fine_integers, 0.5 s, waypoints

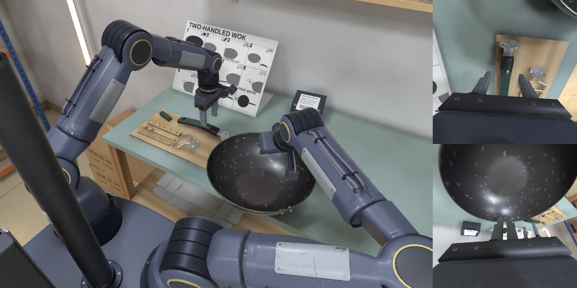R 446 -191 176, 44 37 -82, -64 77 0, 7. L 584 101 79, 0 0 -100, -100 0 0, 61. Base. Camera -153 -374 746, 63 38 -67, 52 -85 0
44604,-19052,17613,-8722,23984,2822,708,58403,10144,7890,22250,-22177,33,6083,0,0,0

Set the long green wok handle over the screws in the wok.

44600,-19076,17606,-8721,23985,2825,447,58142,10049,4086,22245,-22170,48,6083,0,12,1
